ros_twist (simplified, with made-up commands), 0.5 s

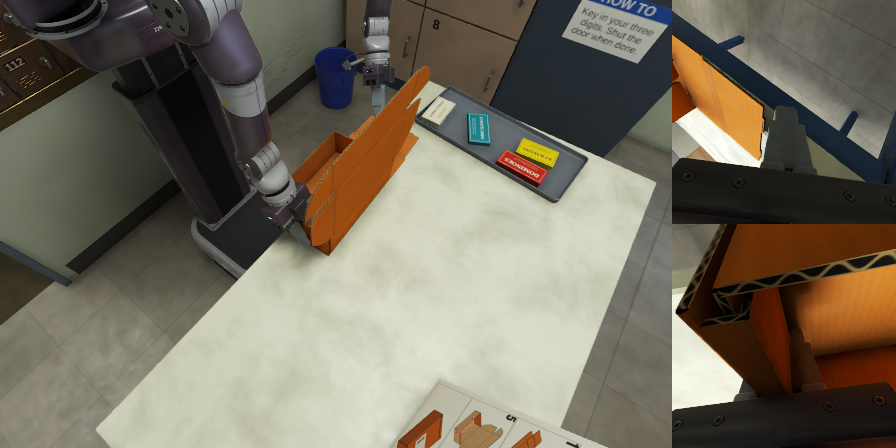R 470 -123 824, 42 1 -91, -4 100 0, 17. L 365 320 800, 45 -48 -75, -2 84 -55, 0. Base. Camera 758 -379 1519, -32 39 -86, 79 61 -1

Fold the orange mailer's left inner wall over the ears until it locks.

right_twist: {linear: {x: -0.001, y: 0.000, z: 0.001}, angular: {x: 0.00, y: 0.00, z: 0.00}}
right_gripper: {position: 0.010}
left_twist: {linear: {x: 0.009, y: -0.049, z: 0.107}, angular: {x: 0.01, y: 0.00, z: 0.00}}
left_gripper: {position: 0.000}
cmd_vel: {linear: {x: 0.000, y: 0.000}, angular: {z: 0.000}}
